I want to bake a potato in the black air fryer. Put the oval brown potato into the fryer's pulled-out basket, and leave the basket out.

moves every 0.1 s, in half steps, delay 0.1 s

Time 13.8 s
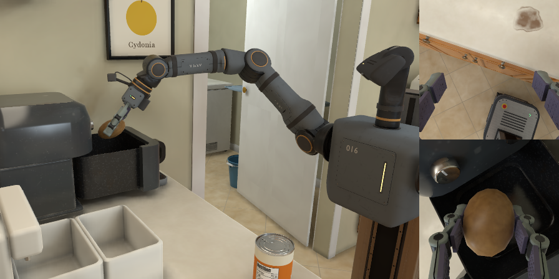C517 R425571518443581487496512599055e535524551 L605571383469584456419500558106e702540405

hold
hold
hold
hold
R487534498
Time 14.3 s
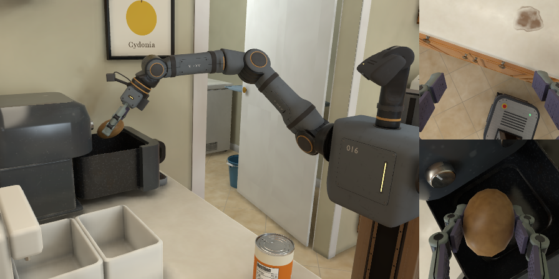C517 R425571519443581488496512599055e535524551 L605571383469584456419500558106e702540405

R475570496
R464604493
R459612493
R464606493
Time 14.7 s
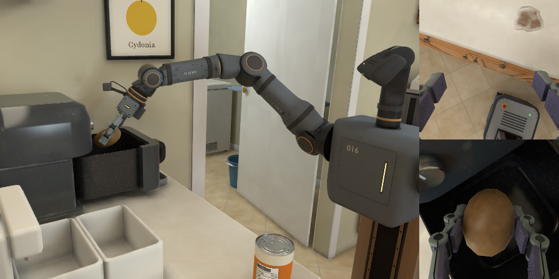C517 R419585517443581488496512599055e529529548 L605570383469584456419500558106e702540405

R469596494
R474580494
R479566496
R481552495
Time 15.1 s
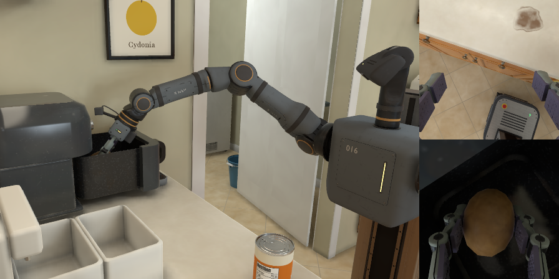C517 R414599517443581488496512599055e523535543 L605570383469584456419500558106e702540405

R486540496
R492524498
R500510500
hold
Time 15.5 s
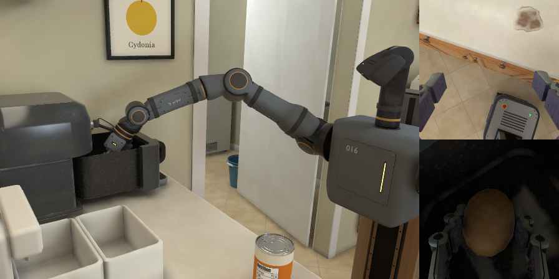C517 R411606516443581488496512599055e521538541 L605570383469584456419500558106e702540405

hold
hold
R502500499502500499528
hold
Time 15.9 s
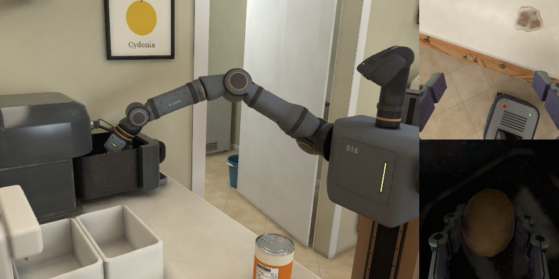C517 R412606516442581488496512599055e521538541 L605571383469584456419500558106e702540405

hold
hold
hold
R504496503
